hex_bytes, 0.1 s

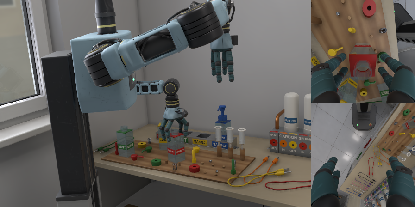R 197 225 1245, 0 100 0, 2 0 100, 112, tips 19 -66 131, 19 66 131, -19 66 131, -19 -66 131. L 39 553 1642, -1 100 0, -81 -1 -59, 75, tips 19 46 131, 19 -45 131, -19 -45 131, -19 46 131. Base. Camera 1482, -2 24 97, 100 8 0

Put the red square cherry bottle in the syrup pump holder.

8008008008008008000008008008008008008008008008008008008008008008008008008006358007A48008008528008008528008007B3802800800800
